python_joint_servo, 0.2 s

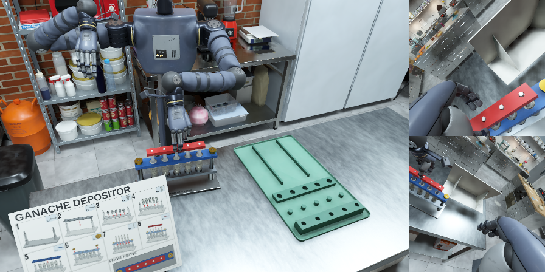R joints 87 73 -43 137 -92 104 -120, 379 -271 401, 0 0 -100, 100 0 0, 96, tips 15 -12 123, 21 106 124, 4 106 125, -13 107 122, -28 104 102. L joints 74 13 -68 81 36 -92 66, 647 28 223, -1 2 -100, -99 -17 0, 38, tips 15 -19 124, 24 -72 125, 7 -73 125, -10 -42 58, -22 -41 52. Torso joints 828. Base. Camera 1513 35 914, -79 9 -60, 9 100 2
right.servo_j([1.517, 1.268, -0.755, 2.395, -1.601, 1.807, -2.100])
right.gripper.move(0.096)
right.move_thumb(0.015, -0.012, 0.123)
right.move_index(0.021, 0.106, 0.124)
right.move_middle(0.004, 0.106, 0.125)
right.move_ring(-0.013, 0.107, 0.122)
right.move_little(-0.028, 0.104, 0.102)
left.servo_j([1.291, 0.224, -1.186, 1.406, 0.627, -1.609, 1.153])
left.gripper.move(0.038)
left.move_thumb(0.015, -0.019, 0.124)
left.move_index(0.024, -0.072, 0.125)
left.move_middle(0.007, -0.073, 0.125)
left.move_ring(-0.010, -0.042, 0.058)
left.move_little(-0.022, -0.041, 0.052)
torso.move(0.828)
base.move(0.000, 0.000, 0.000)

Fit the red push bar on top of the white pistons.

right.servo_j([1.518, 1.269, -0.754, 2.395, -1.600, 1.807, -2.100])
left.servo_j([1.361, 0.218, -1.169, 1.403, 0.681, -1.657, 1.138])
left.gripper.move(0.049)
left.move_thumb(0.015, -0.015, 0.124)
left.move_index(0.024, -0.078, 0.125)
left.move_middle(0.007, -0.078, 0.125)
left.move_ring(-0.010, -0.041, 0.063)
left.move_little(-0.022, -0.039, 0.058)
